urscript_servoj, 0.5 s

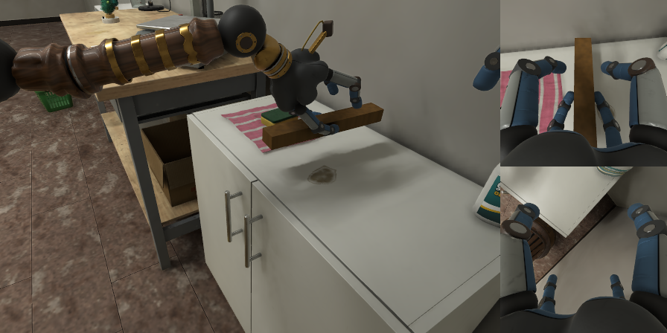R joints 39 56 -60 87 51 -111 122, 765 -278 295, 1 2 -100, -3 -100 -2, 195, tips 0 -110 179, 109 0 179, 0 109 179, -109 0 179. L joints 33 17 -53 91 0 -53 153, 837 130 122, 76 -9 -65, 37 -76 54, 77, tips 0 57 179, 57 0 179, 1 -39 183, -42 1 184. Torso joints 508. Camera 354 -333 414, 41 71 -57, 86 -50 0
servoj([0.6781, 0.9697, -1.0487, 1.5104, 0.8860, -1.9328, 2.1302]) # right
rq_move(0) # right
set_thumb([0.000, -0.110, 0.179]) # right
set_index([0.109, 0.000, 0.179]) # right
set_middle([0.000, 0.109, 0.179]) # right
set_ring([-0.109, 0.000, 0.179]) # right
servoj([0.5700, 0.3043, -0.9220, 1.5846, -0.0078, -0.9274, 2.6769]) # left
rq_move(155) # left
set_thumb([0.000, 0.057, 0.179]) # left
set_index([0.057, 0.000, 0.179]) # left
set_middle([0.001, -0.039, 0.183]) # left
set_ring([-0.042, 0.001, 0.184]) # left
set_torso([0.508])

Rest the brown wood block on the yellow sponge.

servoj([0.6783, 0.9692, -1.0493, 1.5104, 0.8852, -1.9322, 2.1300]) # right
servoj([0.7160, 0.3050, -0.8935, 1.6158, 0.0258, -0.9574, 2.6290]) # left
rq_move(175) # left
set_middle([-0.002, -0.033, 0.182]) # left
set_ring([-0.035, -0.001, 0.183]) # left
